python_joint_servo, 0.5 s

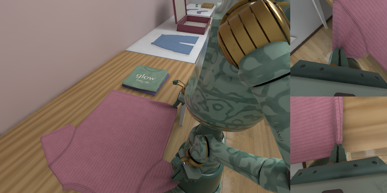R joints -12 39 -55 107 4 -67 89, 207 -202 40, 41 0 -91, -1 -100 0, 4. L joints -43 23 -28 110 -15 -65 102, 105 247 40, 36 21 -91, 52 -85 1, 4. Torso joints 537. Base. Camera 103 625 725, 27 -75 -61, -94 -35 2
right.servo_j([-0.206, 0.680, -0.959, 1.874, 0.076, -1.175, 1.561])
right.gripper.move(0.004)
left.servo_j([-0.748, 0.404, -0.489, 1.922, -0.266, -1.141, 1.782])
left.gripper.move(0.004)
torso.move(0.537)
base.move(0.000, 0.000, 0.000)

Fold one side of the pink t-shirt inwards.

right.servo_j([-0.212, 0.682, -0.962, 1.875, 0.067, -1.175, 1.563])
right.gripper.move(0.000)
left.servo_j([-0.759, 0.401, -0.489, 1.923, -0.279, -1.139, 1.796])
left.gripper.move(0.000)
